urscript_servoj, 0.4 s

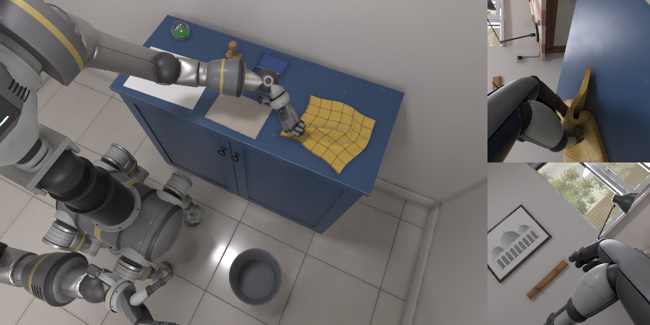R joints -8 13 -12 115 52 12 38, 508 -128 1045, 70 70 17, 64 -71 30, 81, tips 13 -10 103, 18 89 104, 3 90 105, -11 90 102, -24 88 86. L joints 16 34 10 62 -98 50 52, 577 472 819, 66 28 -69, -40 92 0, 4, tips 13 -26 105, 13 -49 106, 5 -37 63, -8 -34 56, -18 -33 51. Torso joints 298. Camera 659 -44 1684, -22 35 -91, 90 44 -4
servoj([-0.1423, 0.2228, -0.2033, 2.0068, 0.8989, 0.2049, 0.6617]) # right
rq_move(0) # right
set_thumb([0.013, -0.010, 0.103]) # right
set_index([0.018, 0.089, 0.104]) # right
set_middle([0.003, 0.090, 0.105]) # right
set_ring([-0.011, 0.090, 0.102]) # right
set_little([-0.024, 0.088, 0.086]) # right
servoj([0.2814, 0.5890, 0.1672, 1.0804, -1.7095, 0.8658, 0.8992]) # left
rq_move(244) # left
set_thumb([0.013, -0.026, 0.105]) # left
set_index([0.013, -0.049, 0.106]) # left
set_middle([0.005, -0.037, 0.063]) # left
set_ring([-0.008, -0.034, 0.056]) # left
set_little([-0.018, -0.033, 0.051]) # left
set_torso([0.298])

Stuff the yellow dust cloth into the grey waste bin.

servoj([0.2128, 0.6615, 0.1610, 1.3257, -1.7716, 0.8831, 1.1426]) # left
rq_move(255) # left
set_thumb([0.013, -0.034, 0.105]) # left
set_index([0.014, -0.041, 0.105]) # left
set_little([-0.018, -0.032, 0.050]) # left
